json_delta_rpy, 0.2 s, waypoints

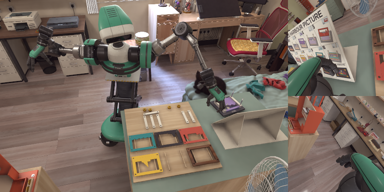R 327 -449 309, 0 0 -100, 76 -65 0, 96, tips 15 -12 123, 21 106 124, 4 106 125, -13 107 122, -28 104 102. L 418 653 134, 0 0 -100, -62 -79 0, 53, tips 15 -13 124, 24 -80 125, 7 -81 126, -10 -40 66, -21 -40 59. Base. Camera 1248 294 925, -75 -7 -66, -9 100 0

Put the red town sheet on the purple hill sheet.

{"right": {"position": {"x": 0.1, "y": 0.2, "z": -0.1}, "thumb": {"thumb_x": -0.1, "thumb_y": 0.0, "thumb_z": 0.0}, "middle": {"middle_x": -0.1, "middle_y": 0.0, "middle_z": 0.0}}, "left": {"position": {"x": 35.4, "y": -45.5, "z": -20.8}, "rotation": {"roll": -0.5, "pitch": 0.0, "yaw": -12.8}, "thumb": {"thumb_x": 0.3, "thumb_y": 0.0, "thumb_z": 0.0}, "index": {"index_x": 0.0, "index_y": -0.2, "index_z": 0.0}, "middle": {"middle_x": 0.0, "middle_y": -0.1, "middle_z": 0.0}, "ring": {"ring_x": -0.1, "ring_y": -0.7, "ring_z": -0.7}, "little": {"little_x": 0.1, "little_y": -0.1, "little_z": -0.3}}, "base": {"forward": 0.1, "left": -0.1, "turn_left": 0.0}}
